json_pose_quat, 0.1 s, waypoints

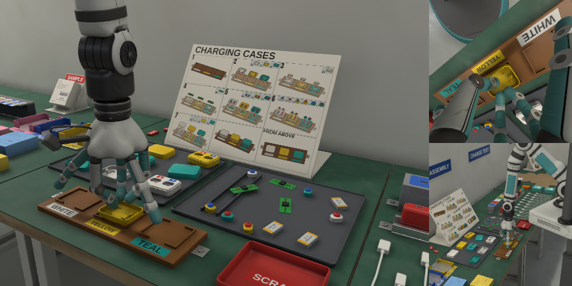R 362 168 48, 0 0 -100, 92 39 0, 14, tips 0 -15 146, 111 -36 130, 8 12 146, -9 12 146, -110 -36 132. Base. Camera 136 -395 370, 57 74 -35, 79 -61 2
{"arm": {"position": [0.362, 0.168, 0.048], "rotation": [0.000, 0.552, 0.834, -0.002], "gripper": 0.014, "thumb": [0.000, -0.015, 0.146], "index": [0.111, -0.036, 0.130], "middle": [0.008, 0.012, 0.146], "ring": [-0.009, 0.012, 0.146], "little": [-0.110, -0.036, 0.132]}, "base": [0.000, 0.000, 0.000]}

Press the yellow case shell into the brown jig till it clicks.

{"arm": {"position": [0.362, 0.168, 0.044], "rotation": [-0.006, 0.551, 0.834, -0.006], "gripper": 0.013, "thumb": [0.000, -0.015, 0.147], "index": [0.113, -0.036, 0.130], "middle": [0.009, 0.012, 0.146], "ring": [-0.009, 0.012, 0.147], "little": [-0.112, -0.036, 0.130]}}
